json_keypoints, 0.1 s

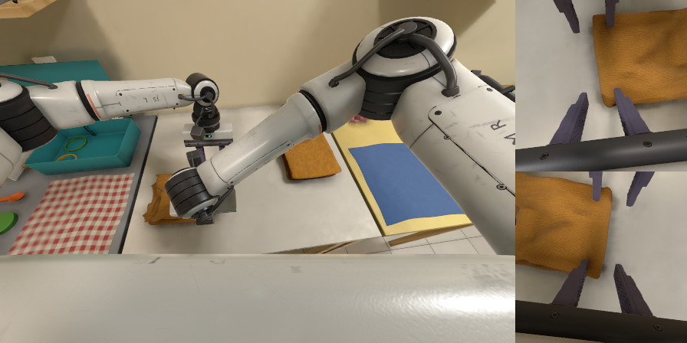R 319 129 841, 26 12 -96, 13 -99 -9, 46. L 447 142 841, -25 5 -97, -13 99 9, 46. Base. Head 0 57. Camera 140 0 1322, 54 0 -84, 0 -100 0
{"right": {"points": [287.6, 114.0, 956.3, 314.4, 161.4, 844.4, 322.9, 96.3, 838.3]}, "left": {"points": [477.1, 135.2, 956.9, 442.8, 174.0, 843.7, 451.1, 109.1, 838.0]}, "base": [0.0, 0.0, 0.000], "head": [0.000, 0.999]}

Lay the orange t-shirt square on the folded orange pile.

{"right": {"points": [287.5, 117.9, 948.2, 314.4, 165.3, 836.4, 322.8, 100.1, 830.2]}, "left": {"points": [476.9, 140.0, 948.7, 442.8, 178.5, 835.5, 451.3, 113.7, 829.8]}}
